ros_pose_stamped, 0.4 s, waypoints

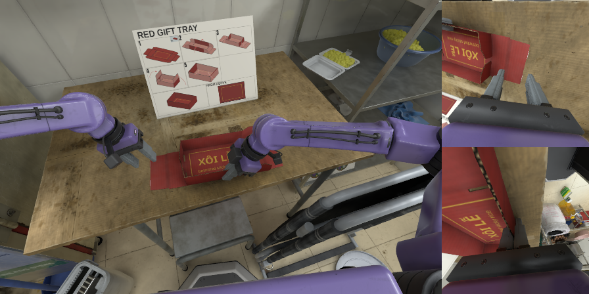R 414 -59 22, -5 50 -87, -100 -10 0, 5. L 460 180 81, 3 -29 -96, -9 95 -29, 46. Base. Head -6 54. Camera 122 -8 575, 58 -6 -81, -11 -99 0
right_pose: {position: {x: 0.4143, y: -0.0591, z: 0.0223}, orientation: {x: -0.716, y: 0.649, z: 0.191, w: 0.175}}
right_gripper: {position: 0.0055}
left_pose: {position: {x: 0.4595, y: 0.1796, z: 0.0815}, orientation: {x: -0.047, y: 0.988, z: -0.145, w: 0.009}}
left_gripper: {position: 0.0463}
base: {forward: 0.0000, left: 0.0000, turn_left: 0.000}
head: {pan: -0.108, tilt: 0.943}

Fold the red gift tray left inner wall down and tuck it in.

right_pose: {position: {x: 0.4144, y: -0.0607, z: 0.0298}, orientation: {x: -0.708, y: 0.642, z: 0.218, w: 0.197}}
right_gripper: {position: 0.0000}
left_pose: {position: {x: 0.4536, y: 0.2420, z: 0.0399}, orientation: {x: -0.047, y: 0.976, z: -0.214, w: 0.008}}
head: {pan: -0.110, tilt: 0.942}
